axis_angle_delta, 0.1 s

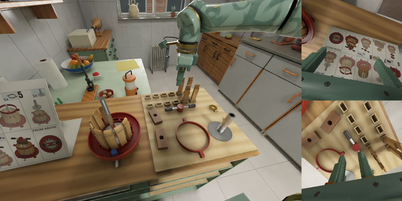R 522 -245 1058, -1 1 -100, 89 -45 -1, 28. L 382 356 1143, 17 0 -99, 0 100 0, 110. Base. Head -16 43. Camera 170 -22 1318, 70 -20 -69, -27 -96 0

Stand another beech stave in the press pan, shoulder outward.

right position: 2.3 -5.0 -1.0; rotation: -0.04 -0.02 1.00 16.0
left position: 0.0 0.0 0.0; rotation: 0.88 0.48 0.06 0.1
base: 0.0 0.0 0.0
